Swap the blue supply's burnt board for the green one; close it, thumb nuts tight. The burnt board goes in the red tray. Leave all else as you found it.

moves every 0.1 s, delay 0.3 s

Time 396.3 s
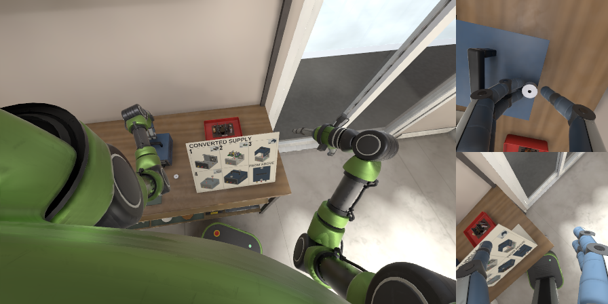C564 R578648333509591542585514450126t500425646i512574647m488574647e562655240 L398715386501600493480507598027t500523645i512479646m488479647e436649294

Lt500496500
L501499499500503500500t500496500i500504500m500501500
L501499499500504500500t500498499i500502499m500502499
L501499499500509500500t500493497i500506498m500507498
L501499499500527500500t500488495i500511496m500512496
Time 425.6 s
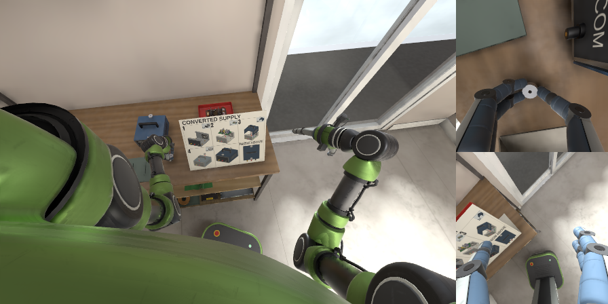C564 R578648333509591542585514450126t500425646i512574647m488574647e562655240 L418738365499600497522504597015t500516644i512484646m488483645e446656273

L500476499
L498463501500499500500
L490454506500495500500
L479449512500490500500
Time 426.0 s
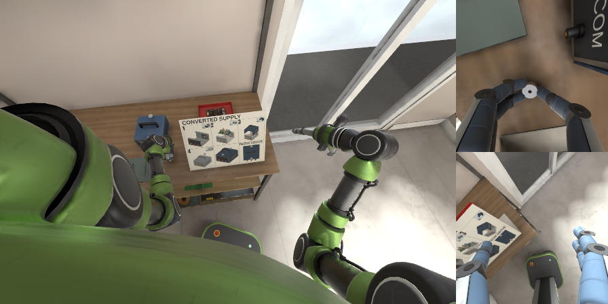C564 R578648333509591542585514450126t500425646i512574647m488574647e562655240 L419736364499600496522504597015t500515644i512484646m488483645e447656272

L468450518500486500500
L460451522500483500500
L457454524500481500500
L455455525500480500500
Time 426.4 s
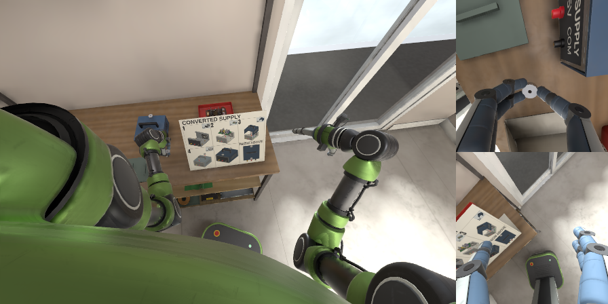C564 R578648333509591542585514450126t500425646i512574647m488574647e562655240 L416724367499600497518503598014t500515644i512484646m488483645e446656272

L456456525500480500500
L459461522500482500500
L470480516500487500500
L482500509500492500500
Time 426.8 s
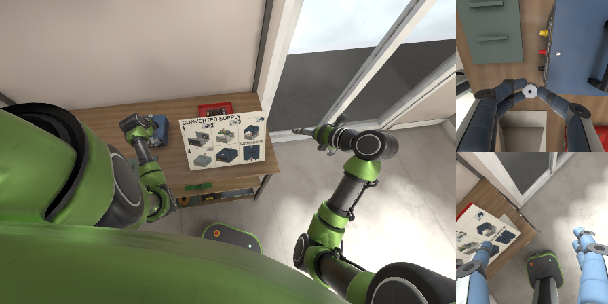C564 R578648333509591542585514450126t500425646i512574647m488574647e562655240 L403709374500600497498503600014t500515644i512484646m488483645e441654281

L492512504
L497513501500498501500
L499509499
L500505499
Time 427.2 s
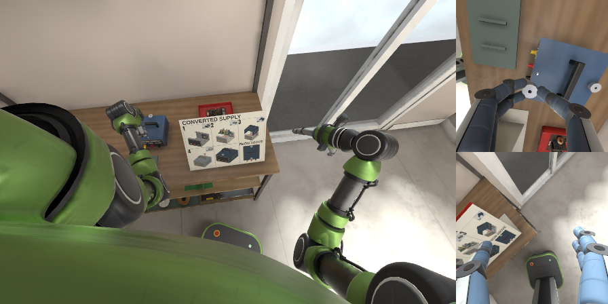C564 R578648333509591542585514450126t500425646i512574647m488574647e562655240 L392701381501600496481504598014t500515644i512484646m488483645e436651289

L501502498
hold
hold
hold
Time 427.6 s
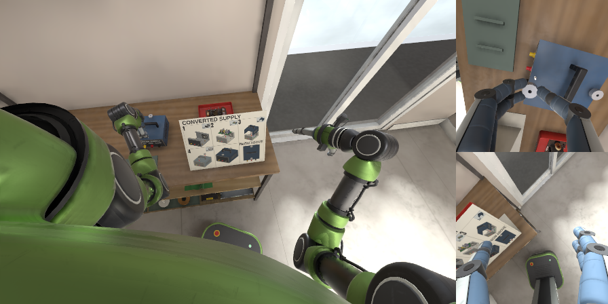C564 R578648333509591542585514450126t500425646i512574647m488574647e562655240 L391705381501600496479504598014t500515644i512484646m488483645e435650290

L499505502
L497511505
L497516506
L498518504
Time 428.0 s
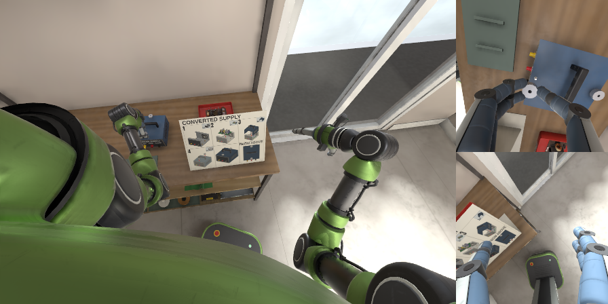C564 R578648333509591542585514450126t500425646i512574647m488574647e562655240 L391705381500600496479504598014t500515644i512484646m488483645e435650290

L499515501
L500511499
L500508498
L501506498
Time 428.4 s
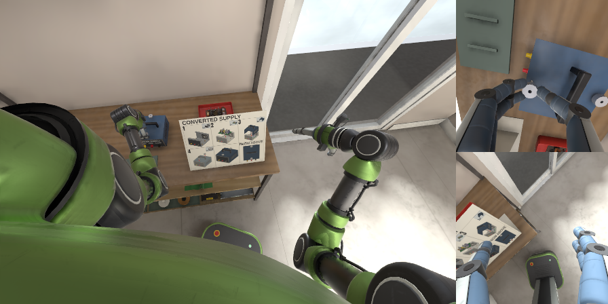C564 R578648333509591542585514450126t500425646i512574647m488574647e562655240 L390711383501600496479504598014t500515644i512484646m488483645e434650292

hold
L501501499
hold
hold
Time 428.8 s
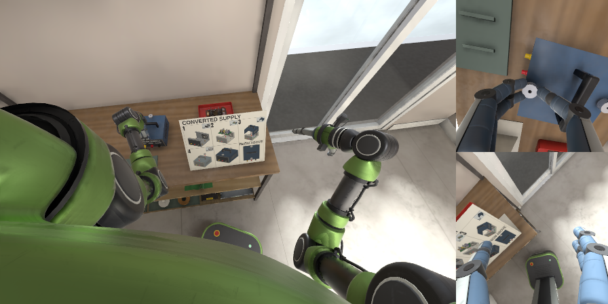C564 R578648333509591542585514450126t500425646i512574647m488574647e562655240 L390714383500600496479504598014t500515644i512484646m488483645e434650292

hold
L500500499
L501501499
L501502499
L501502499500501500500
L501501499501503500500
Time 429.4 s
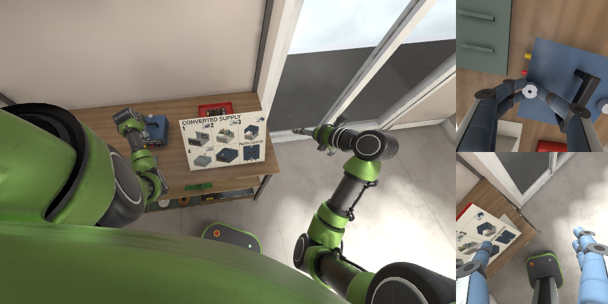C564 R578648333509591542585514450126t500425646i512574647m488574647e562655240 L390714383500600496479504598014t500515644i512484646m488483645e434650292

L501500499501507500500
L501500499500514500500
L501500498500523500500
L502500498500540500500
